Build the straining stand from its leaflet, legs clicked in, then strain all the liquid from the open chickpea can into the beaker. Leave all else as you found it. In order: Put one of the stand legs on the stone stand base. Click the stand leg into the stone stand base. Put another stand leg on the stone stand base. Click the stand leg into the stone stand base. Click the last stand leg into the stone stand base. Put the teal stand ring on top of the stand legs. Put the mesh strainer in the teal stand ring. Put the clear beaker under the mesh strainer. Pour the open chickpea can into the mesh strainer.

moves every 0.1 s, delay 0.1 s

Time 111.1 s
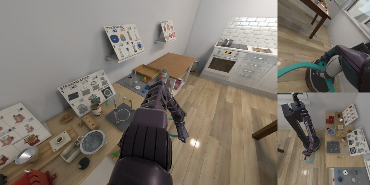C541 R577671324500600500535500406024t511514604i521547606m505556605r491536547l482535543e526575340 E423540

R485486502500513500500
R479481504500517500500
R476478505500521500500
R473477506499522500500
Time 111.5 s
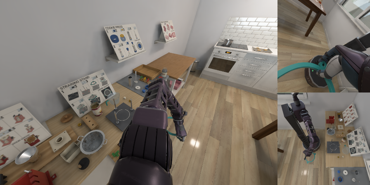C541 R573667325500600500521500402024t511514604i521547606m505556605r491536547l482535543e525570341 E423540

R471477507499522500500
R470477509499522499500
R468476509499522499500
R467476510500522500500
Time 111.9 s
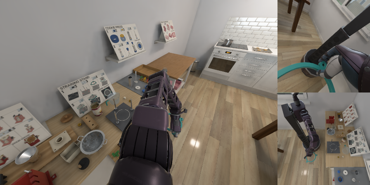C541 R563659328501600499492499400024t511514604i521547606m505556605r491536547l482535543e525561342 E423540

R464475511500522500500
R463475513500522500500
R461475513499522500500
R460476514500522500500
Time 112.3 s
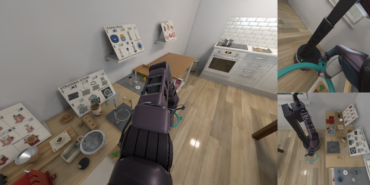C541 R550650333501600498464498407024t511514604i521547606m505556605r491536547l482535543e524550342 E423540

R458476514500522500500
R456476515500522500500
R453475516500522500500
R452476517500522500500
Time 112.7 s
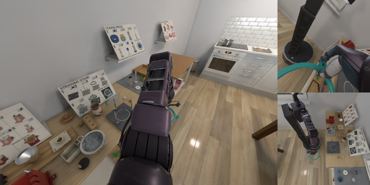C541 R535641339501600497439498421024t511514604i521547606m505556605r491536547l482535543e523539341 E423540

R451477518500522500500t504523494m500486494
R450478519500523500500
R449480520500522500500
R448481522500522500500
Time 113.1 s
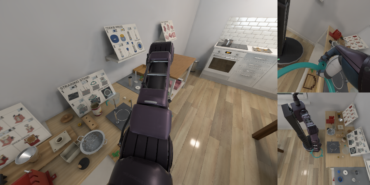C541 R517632346500600496419498442024t512514604i521547606m504556605r491536547l482535543e521529338 E423540

R448483524500522500500
R447484525500522500500
R448486526500522500500
R449487528501522500500
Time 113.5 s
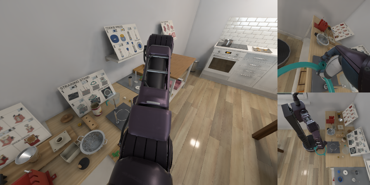C541 R498626355500600496406498467024t512514604i521547606m504556605r491536547l482535543e518524337 E423540

R450489530501523500500
R452491530501523500500
R453493531501523500500
R455495531501522500500
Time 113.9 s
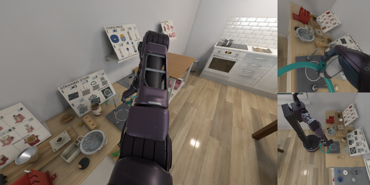C541 R479621366499600496400499495024t512514604i521547606m504556605r491536547l482535543e513523337 E423540

R458497531501522500500
R460499531501522499500
R463500530501522499500
R464501528501522500500
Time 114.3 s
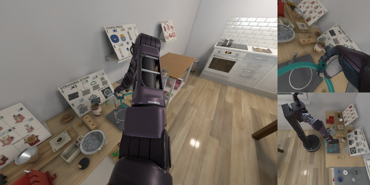C541 R463620377498600496403499524024t512514604i521547606m504556605r491536547l482535543e506525339 E423540

R468502526501522500500
R471504523501521500500
R480511517501517500500
R489518509501510500500
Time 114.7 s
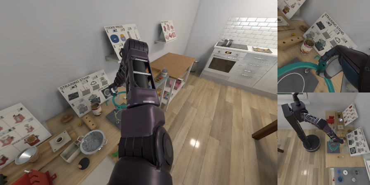C541 R450621387498600496413500550024t512514604i521547606m504556605r491536547l482535543e496529340 E423540

R497518504
Rt501523494m500485494
hold
hold
